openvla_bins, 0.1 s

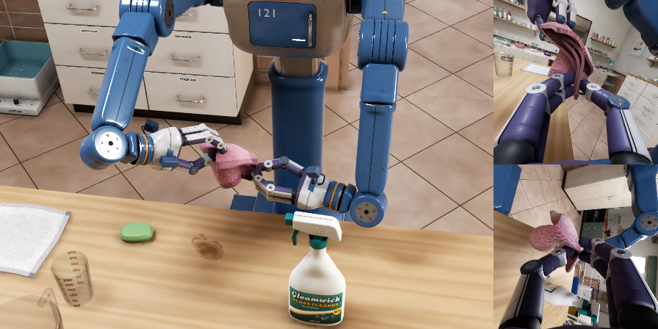R -62 -27 1368, 84 1 54, 34 -79 -52, 5, tips 0 -11 144, 12 12 146, -12 11 145. L 27 18 1434, -93 -29 23, 36 -78 51, 3, tips 0 13 147, 12 -9 148, -12 -6 147. Camera 1113, -5 -75 -66

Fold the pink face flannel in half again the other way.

126 127 126 129 131 129 1 128 128 128 128 128 128 128 128 128 129 128 125 125 133 124 0 128 128 128 128 128 128 128 128 128
